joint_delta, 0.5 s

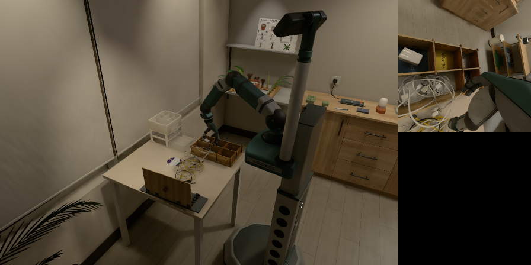R joints 14 60 84 59 122, 541 -102 144, 11 50 -86, -77 -50 -39, 64, tips 15 7 124, 24 86 126, 6 86 125. Torso joints 757. Base. Camera -329 1239 1151, 50 -70 -51, -82 -58 0

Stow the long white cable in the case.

R426596381625935499t500500500i500500500m500500500 B500500500
